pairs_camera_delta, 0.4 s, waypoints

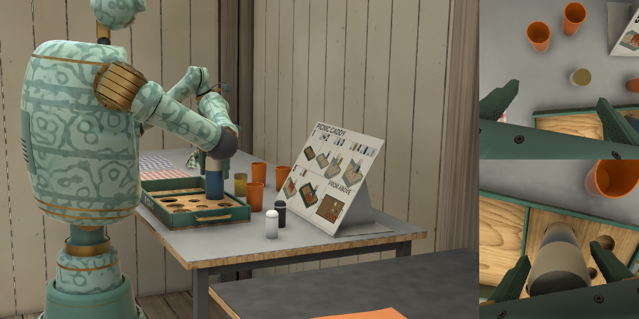R -79 43 2095, 0 98 20, 74 13 -66, 85. L -59 -93 2322, 41 88 22, 13 19 -97, 110. Base. Camera 556, 0 -98 -19

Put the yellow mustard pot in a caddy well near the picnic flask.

R: position x=+0 y=-18 z=-4 rotation rx=+0.0 ry=+0.6 rz=+0.2 | L: position x=+0 y=+0 z=+0 rotation rx=-0.2 ry=+0.2 rz=+0.1 | base forward=+0 left=+0 turn_left=+0.0
